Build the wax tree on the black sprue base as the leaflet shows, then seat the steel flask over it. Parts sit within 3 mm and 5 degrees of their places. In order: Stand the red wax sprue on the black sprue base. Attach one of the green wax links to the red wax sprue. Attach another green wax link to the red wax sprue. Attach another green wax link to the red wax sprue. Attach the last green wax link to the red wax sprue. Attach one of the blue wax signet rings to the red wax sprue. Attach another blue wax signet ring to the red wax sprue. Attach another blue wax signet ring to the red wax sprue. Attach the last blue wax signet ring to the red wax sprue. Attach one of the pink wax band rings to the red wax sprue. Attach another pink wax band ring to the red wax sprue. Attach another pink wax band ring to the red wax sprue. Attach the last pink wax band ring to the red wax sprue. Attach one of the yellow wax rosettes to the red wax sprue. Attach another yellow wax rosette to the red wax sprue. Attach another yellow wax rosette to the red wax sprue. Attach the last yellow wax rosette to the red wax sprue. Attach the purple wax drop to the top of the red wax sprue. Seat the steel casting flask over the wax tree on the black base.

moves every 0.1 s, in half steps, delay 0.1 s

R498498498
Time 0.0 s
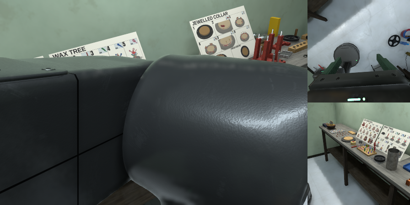C534 R501577269500600500600500504110e447474209

B501499500
B504496502
B508492504
B512488505
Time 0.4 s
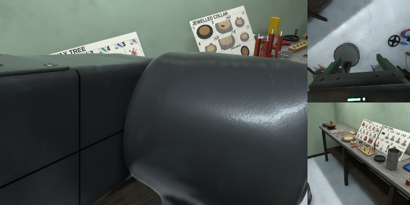C534 R502577270500600500600500504110e447474209

B516484506
B520480508
B524477511
B528473512
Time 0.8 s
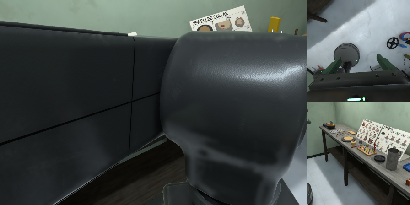C534 R507577279500600500600500506110e453474216

B531470513
B535466514
R500500500 B538464516
B541461517
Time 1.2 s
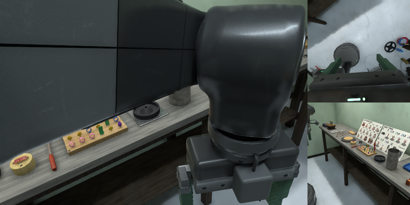C534 R515577296500600500599500510110e463474231

B543458519
B546456520
B548454520
B550453520
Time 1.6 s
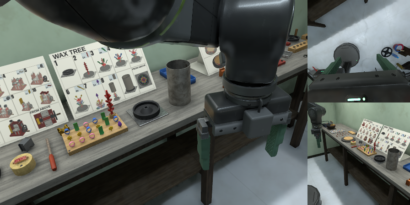C534 R525577321500600500599500516110e476474251

B551451522
B553450522
B554448523
B554448523
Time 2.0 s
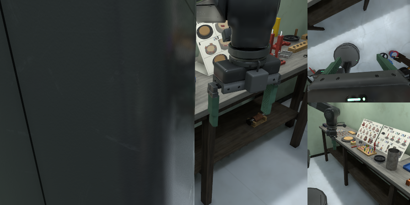C534 R535577349500600500598500522110e490474277

B554448523
B554448523
B555448523
B554449522
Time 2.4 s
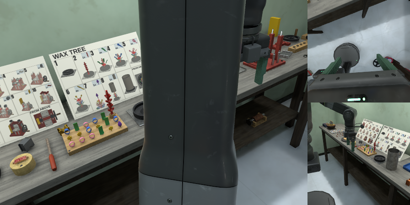C534 R543577381500600500596500529110e504474305

B553450522
B551451522
B550452521
B548454520
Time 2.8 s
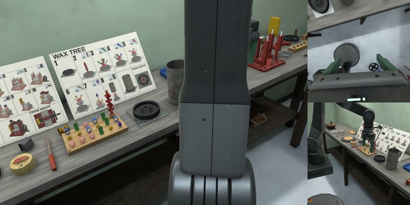C534 R549577411500600500594500535110e515474333

B546456519
B543458518
B541461517
B538464516
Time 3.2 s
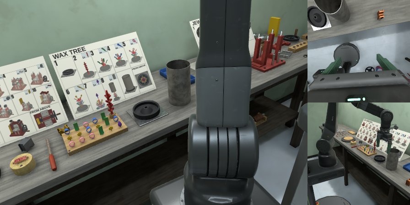C534 R553577437500600500592500540110e523474358

B535466515
B531469514
B528473512
B524477510
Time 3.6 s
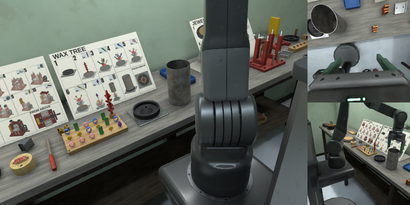C534 R554577458500600500590500544110e529474378

B520480508
B516484507
B512488505
B508492504
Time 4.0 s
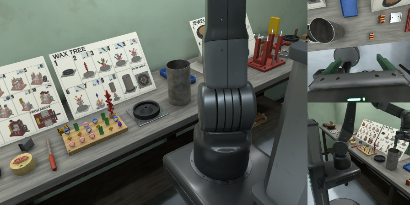C534 R555577469500600500589500546110e531474390

B504496502
hold
hold
hold
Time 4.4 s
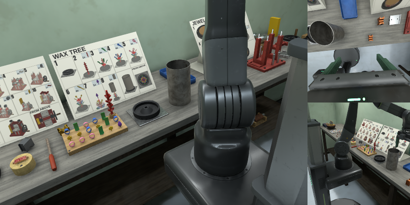C534 R555577471500600500589500547110e532474393

hold
Re500508496
R499498497e499514493
R499496497e499518488
Re499520488
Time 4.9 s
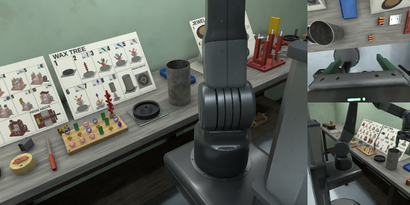C534 R555577471500600500589500547110e532475392

Re499526488
Re499530487
Re498534486
Re498536486
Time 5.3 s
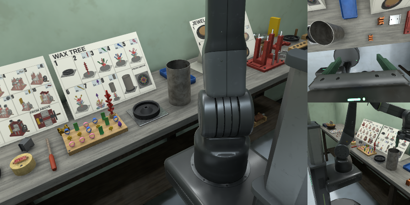C534 R555577471500600500589500547110e532480389

Re498538486
Re499540487
Re499540488
Re499540488
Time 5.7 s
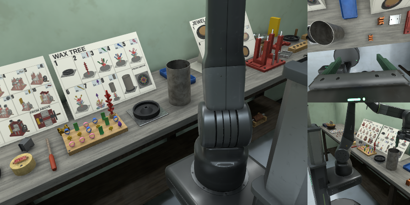C534 R555577471500600500589500547110e531488386

Re499540488
Re500540491
Re499540493
Re499540493
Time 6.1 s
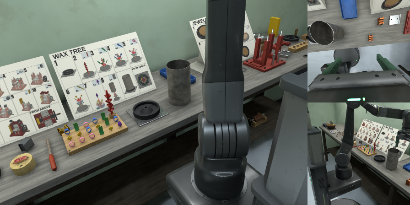C534 R555576471500600500589500547110e531497384

Re500536496
Re500530496
R498500499e499526497
Re501522498
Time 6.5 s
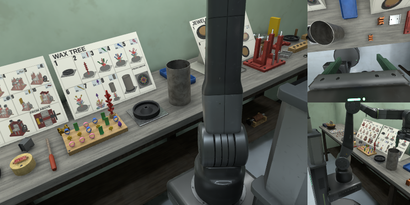C534 R555576471500600500589500547110e531505382

hold
Re500510500
R501502498
hold
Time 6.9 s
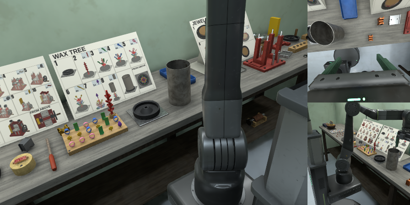C534 R555576471500600500589500547110e531508382

hold
hold
R467506491500500500460
R432512485500500500460
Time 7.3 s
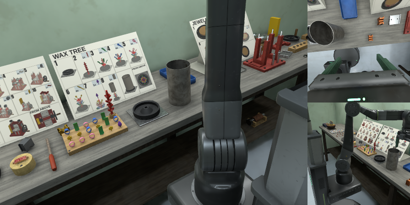C534 R555577471500600500589500546110e531508382

R401516475500500500460
R387520473
R377522471
R374524472500500500460
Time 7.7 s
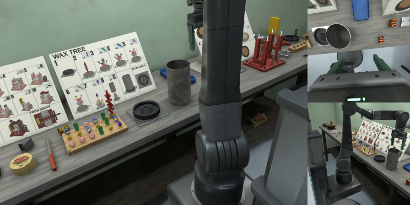C534 R533581466500600500589500546079e528507376

R374524472500500500460
R376524473501498503460
R376524473501498503462
R374524472
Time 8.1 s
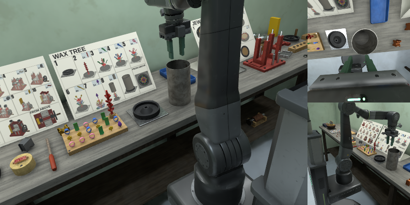C534 R507586460501600500588499547030e526507372

R374524472
R374524472
R374526474
R376526473
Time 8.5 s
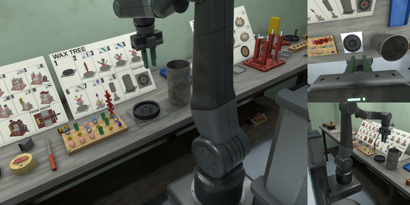C534 R480591454501600500588499547022e521507374

R376528473
R376528473
R384528476
R394526478
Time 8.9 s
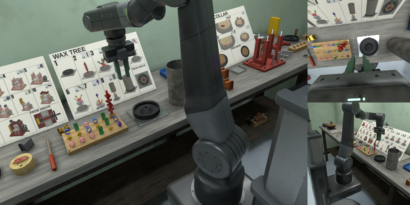C534 R454597448501600500588499547022e510509379

R418522483
R442516487
R472508494
hold
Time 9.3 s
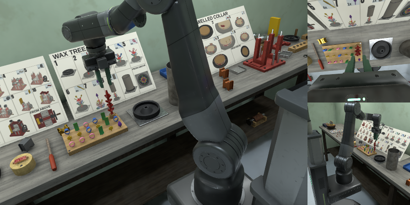C534 R438602444501600500588499547022e500513382

hold
hold
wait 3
R503498499
hold
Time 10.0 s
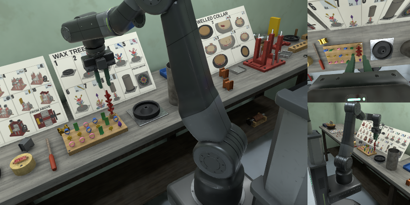C534 R438602444500600500588500547022e499513382

hold
R502498501
hold
R503510499500498500500
R503528497
R503540499499498502500
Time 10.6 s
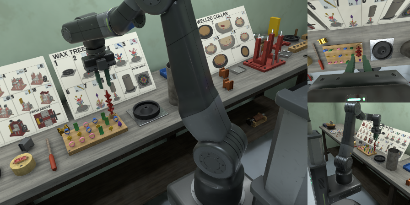C534 R438603445500600500588500548022e499513382

R503540499
R503528499500498500500
hold
R501500498500500500478
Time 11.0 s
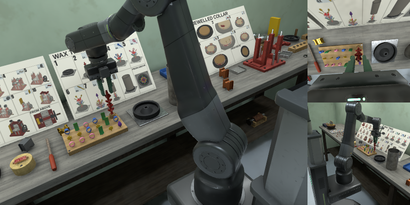C534 R438611445500600500587500549022e497514384

R503498499
hold
hold
hold
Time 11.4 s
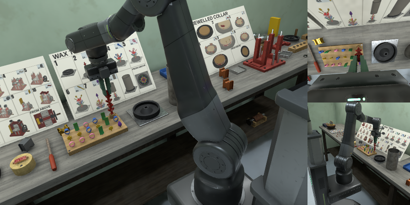C534 R438611444500600500587500549009e497514384

hold
R501490498
R501474498
R511464500
R526464505
R552472511
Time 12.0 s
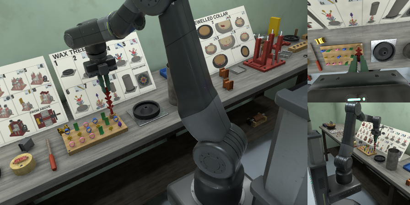C534 R439606445500600500587500549009e499513383

R583480516
R605488521
R613490522
R605494521
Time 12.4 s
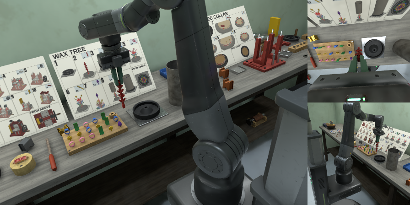C534 R454602448499600500587501549009e508510380

R588500518
R562512513
R532526506
R511526500
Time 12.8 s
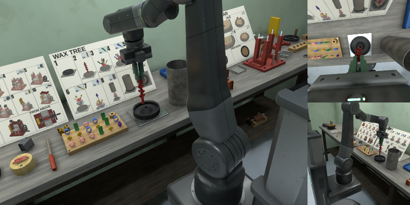C534 R473603452499600499587501549009e515509378

R500514500
hold
hold
hold
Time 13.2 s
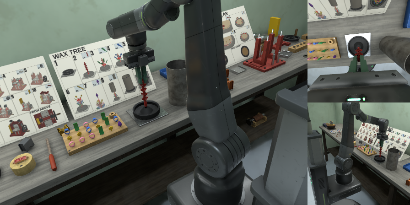C534 R474606452500600500587500549009e515509379

hold
hold
R499500497
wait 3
R503502499
R502506501
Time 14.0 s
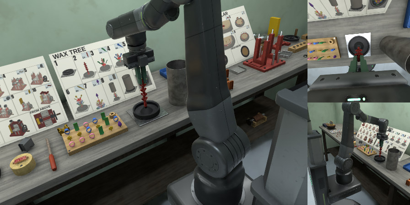C534 R474606452500600500587500549009e515509379

R500508500
R501508498
R501510498
R501512498
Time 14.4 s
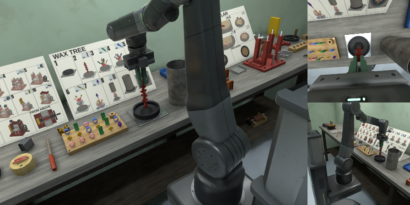C534 R474608452500600500587500549009e514509379

R500514500
R500514500
R501512498
R501510498
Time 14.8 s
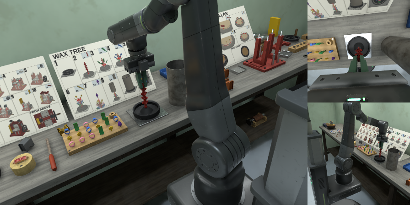C534 R474611452500600500587500549009e513509381

hold
hold
hold
R503500499500500500513
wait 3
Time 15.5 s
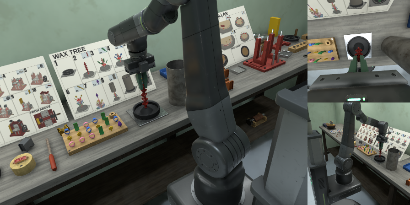C534 R474612452500600500587500549009e513509381

R500500500
hold
R501488498
R501468498
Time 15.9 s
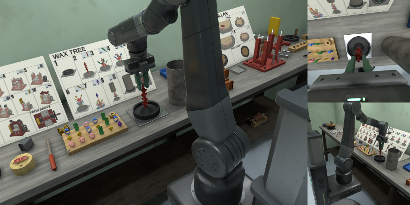C534 R474612452500600500587500549022e513509381

R495454498
R485454495498502499500
R464476488497504497503
R437506480495508496500
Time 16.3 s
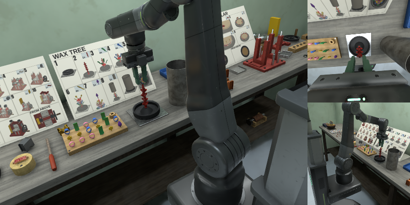C534 R472604452500600499587500548022e514509379

R413530474491510496500
R399542472488510497500
R393548469486512496500
R394552467486514496500
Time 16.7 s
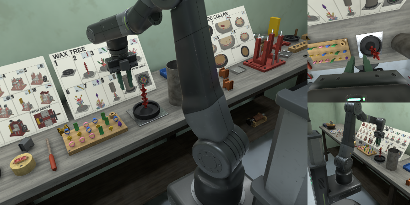C534 R455609447503600493590500543025e504512384

R401552471488512497500
R413548474492510499500
R438544481494506499500
R470542489496504500500
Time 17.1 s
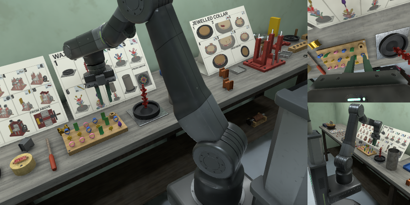C534 R434620441506599485594500535025e488519390

R493532497
hold
hold
R503498499
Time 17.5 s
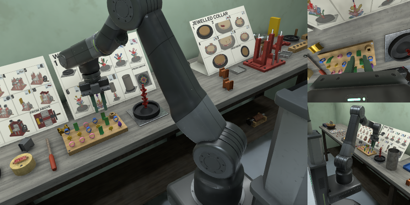C534 R430627439506598483594500533025e483522393

hold
R503508499
R504522500
R502530501498502499500
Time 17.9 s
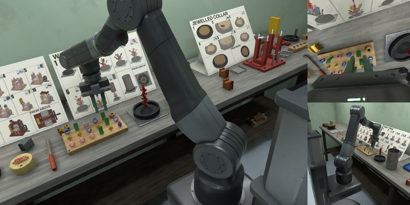C534 R430628439506598483594500533025e482522393

R503528499
R503518499
R503506499
R503500499500500500475
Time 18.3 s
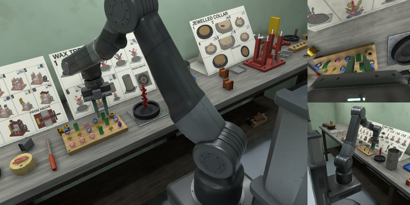C534 R430633439506598482595500532025e480524395

hold
hold
hold
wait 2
R501488498
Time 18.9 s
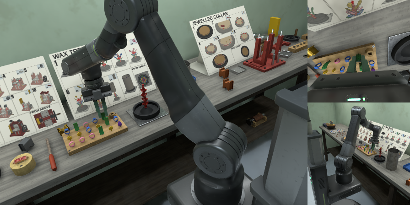C534 R430633439506598482595500532015e480524395

R500472500
R508462501504504502500
R523462502509514504500
R540468503515530505500
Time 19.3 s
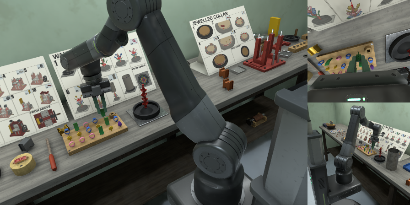C534 R431628440505598483595500530015e482522393

R551474503523544504500
R556480503528554502500
R556482503531558499500
R551486503530560496500
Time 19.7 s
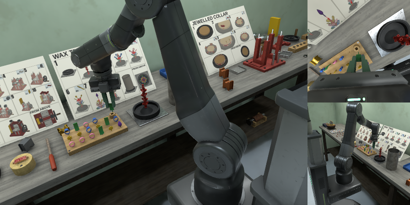C534 R441623441500600500600500496015e494515386

R547488504529560493500
R543488506531560490500
R543488506529560485500
R542490508527560484500
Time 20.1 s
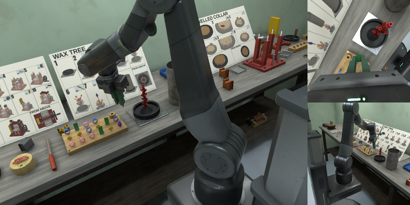C534 R451620442511597520589500454015e501512379

R543492513524560480500
R544494514520556480500
R542496514516548483500
R537506515511536485500
